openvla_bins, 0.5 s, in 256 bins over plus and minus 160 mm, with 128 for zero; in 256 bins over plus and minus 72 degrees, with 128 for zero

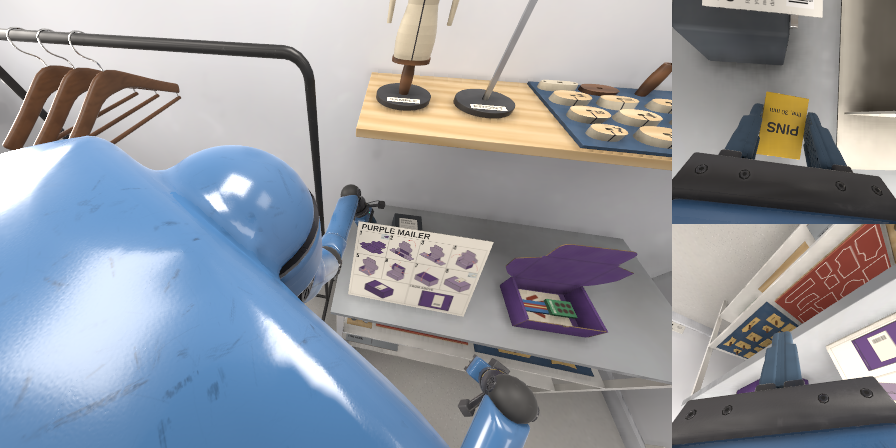R 402 409 629, 29 34 89, -71 -55 44, 0. L 164 32 978, 49 65 59, -30 75 -59, 49. Base. Head 54 52. Camera 1682, 0 -62 -78

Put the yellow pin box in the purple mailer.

128 128 128 128 128 128 3 187 98 38 139 167 127 121 128 128 128 128 128
